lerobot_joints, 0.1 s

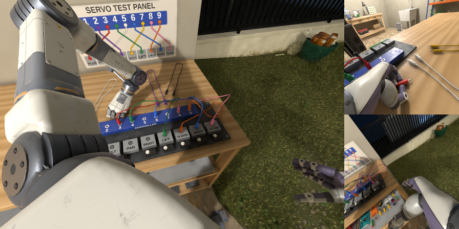R joints 14 67 -25 128 -91 40 -130, 425 -144 106, -21 82 -53, 98 15 -15, 96, tips 15 -12 123, 21 106 124, 4 106 125, -13 107 122, -28 104 102. L joints -51 121 0 96 -66 81 41, 276 559 -5, -19 43 -88, 92 40 0, 2, tips 18 -34 105, 18 -58 107, 6 -44 74, -10 -40 65, -21 -39 59. Torso joints 618. Base. Head 40 50. Camera 108 48 525, 49 41 -77, 64 -77 0
{"right_j1.pos": 13.9, "right_j2.pos": 67.2, "right_j3.pos": -24.8, "right_j4.pos": 127.5, "right_j5.pos": -91.1, "right_j6.pos": 40.1, "right_j7.pos": -129.6, "right_grip.pos": 100, "right_thumb_x.pos": 15.0, "right_thumb_y.pos": -12.1, "right_thumb_z.pos": 123.1, "right_index_x.pos": 21.1, "right_index_y.pos": 105.7, "right_index_z.pos": 124.2, "right_middle_x.pos": 4.0, "right_middle_y.pos": 106.3, "right_middle_z.pos": 125.3, "right_ring_x.pos": -12.5, "right_ring_y.pos": 106.7, "right_ring_z.pos": 121.6, "right_little_x.pos": -28.1, "right_little_y.pos": 104.4, "right_little_z.pos": 102.2, "left_j1.pos": -51.0, "left_j2.pos": 121.2, "left_j3.pos": -0.4, "left_j4.pos": 96.1, "left_j5.pos": -65.5, "left_j6.pos": 81.2, "left_j7.pos": 41.3, "left_grip.pos": 2, "left_thumb_x.pos": 18.2, "left_thumb_y.pos": -33.6, "left_thumb_z.pos": 105.3, "left_index_x.pos": 18.5, "left_index_y.pos": -58.2, "left_index_z.pos": 106.7, "left_middle_x.pos": 6.1, "left_middle_y.pos": -43.6, "left_middle_z.pos": 73.6, "left_ring_x.pos": -10.1, "left_ring_y.pos": -40.1, "left_ring_z.pos": 65.4, "left_little_x.pos": -21.4, "left_little_y.pos": -39.1, "left_little_z.pos": 58.9, "t1.pos": 618.2, "forward.pos": 0.0, "left.pos": 0.0, "turn_left.pos": 0.0, "pan.pos": 39.9, "tilt.pos": 50.1}

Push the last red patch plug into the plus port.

{"right_j1.pos": 14.1, "right_j2.pos": 67.1, "right_j3.pos": -24.9, "right_j4.pos": 127.5, "right_j5.pos": -91.3, "right_j6.pos": 40.3, "right_j7.pos": -129.3, "right_grip.pos": 100, "right_thumb_x.pos": 14.9, "right_thumb_y.pos": -12.0, "right_thumb_z.pos": 123.1, "right_index_x.pos": 21.1, "right_index_y.pos": 105.6, "right_index_z.pos": 124.3, "right_middle_x.pos": 3.9, "right_middle_y.pos": 106.3, "right_middle_z.pos": 125.3, "right_ring_x.pos": -12.6, "right_ring_y.pos": 106.7, "right_ring_z.pos": 121.6, "right_little_x.pos": -28.1, "right_little_y.pos": 104.3, "right_little_z.pos": 102.2, "left_j1.pos": -51.6, "left_j2.pos": 121.2, "left_j3.pos": -0.2, "left_j4.pos": 95.7, "left_j5.pos": -65.5, "left_j6.pos": 80.9, "left_j7.pos": 41.1, "left_grip.pos": 0, "left_thumb_x.pos": 19.2, "left_thumb_y.pos": -45.6, "left_thumb_z.pos": 99.3, "left_index_x.pos": 20.5, "left_index_y.pos": -47.2, "left_index_z.pos": 100.7, "left_middle_x.pos": 6.1, "left_middle_y.pos": -43.6, "left_middle_z.pos": 71.0, "left_ring_x.pos": -10.1, "left_ring_y.pos": -40.1, "left_ring_z.pos": 62.8, "left_little_x.pos": -20.4, "left_little_y.pos": -39.1, "left_little_z.pos": 55.9, "t1.pos": 617.9, "forward.pos": 0.0, "left.pos": 0.0, "turn_left.pos": 0.0, "pan.pos": 39.8, "tilt.pos": 50.0}
